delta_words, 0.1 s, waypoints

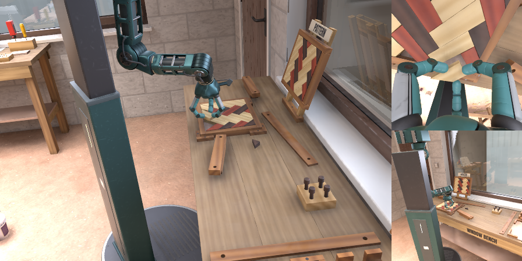R -6 621 1231, 0 100 0, -17 0 -98, 33, tips 0 -27 137, 18 10 136, -24 14 137. Base. Camera 1479, -5 48 88, 100 10 0

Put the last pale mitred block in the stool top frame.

R down 3 tipaway 0 close 14t500503498i499500499m505497497 B500500500
